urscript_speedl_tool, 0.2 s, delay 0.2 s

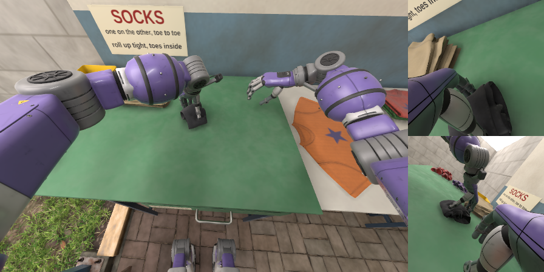R 211 364 435, -36 93 9, -90 -37 23, 41, tips 15 19 124, 21 75 125, 4 75 125, -13 76 122. L -45 428 436, 9 98 -16, 48 -18 -86, 89, tips 15 4 125, 21 -99 126, 4 -101 125, -13 -97 122. Base. Head 0 55. Camera 1276, 0 82 57, 100 0 0

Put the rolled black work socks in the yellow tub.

speedl(in_tool([0.000, 0.000, 0.000, 0.00, 0.00, 0.00]), a=5) # right
rq_move(145) # right
set_thumb([0.000, 0.000, 0.000]) # right
set_index([0.000, 0.000, 0.000]) # right
set_middle([0.000, 0.000, 0.000]) # right
set_ring([0.000, 0.000, 0.000]) # right
speedl(in_tool([0.003, 0.023, 0.010, -0.10, -0.02, 0.00]), a=5) # left
rq_move(82) # left
set_thumb([0.001, -0.019, 0.000]) # left
set_index([0.000, 0.031, 0.000]) # left
set_middle([0.000, 0.039, 0.000]) # left
set_ring([0.000, 0.031, 0.000]) # left
set_base([0.000, 0.000, 0.00])
set_head([0.00, 0.00])
